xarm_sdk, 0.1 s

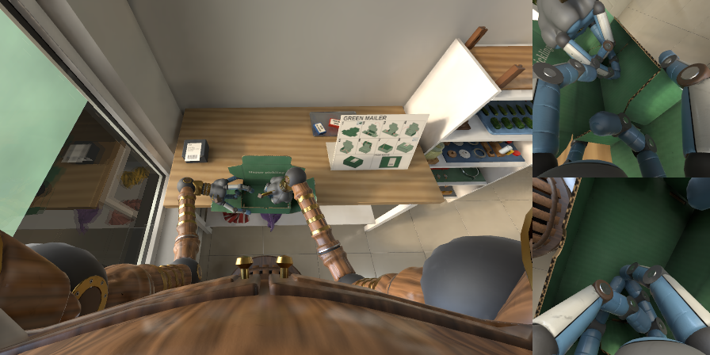R 499 -38 870, 12 29 -95, 93 -37 0, 0, tips 0 35 121, 10 0 179, 2 18 178, -8 3 177. L 496 87 899, -3 -94 -34, -100 3 0, 152, tips 0 84 187, 59 0 179, 0 -87 180, 26 0 114. Base. Head -1 62. Camera 96 0 1836, 47 -1 -88, -2 -100 0
right.set_servo_cartesian([498.5, -38.3, 870.2, 179.8, -18.0, 68.0])
right.set_gripper_position(0)
right.move_thumb(0.0, 34.6, 120.7)
right.move_index(10.4, -0.3, 179.2)
right.move_middle(2.1, 18.1, 177.8)
right.move_ring(-7.6, 3.1, 177.0)
left.set_servo_cartesian([496.0, 86.6, 899.3, 179.5, -70.1, -91.3])
left.set_gripper_position(660)
left.move_thumb(0.0, 84.3, 186.6)
left.move_index(59.5, 0.0, 178.9)
left.move_middle(0.1, -87.2, 179.9)
left.move_ring(26.0, 0.2, 113.7)
base.move(0.0, 0.0, 0.0)
head.move(-0.9, 61.9)

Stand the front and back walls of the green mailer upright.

right.set_servo_cartesian([498.9, -39.5, 864.1, 180.0, -17.8, 68.0])
right.move_thumb(0.0, 34.5, 120.8)
right.move_index(9.4, -0.6, 179.0)
right.move_middle(-0.1, 21.9, 179.9)
right.move_ring(-19.8, 8.3, 182.9)
left.set_servo_cartesian([497.0, 85.9, 898.6, 179.4, -70.1, -91.3])
left.set_gripper_position(605)
left.move_thumb(0.0, 90.6, 182.5)
left.move_index(59.7, 0.0, 178.9)
left.move_middle(-0.4, -76.9, 180.9)
left.move_ring(25.8, 0.2, 113.7)
base.move(-0.1, 0.0, 0.0)
head.move(-0.8, 61.9)
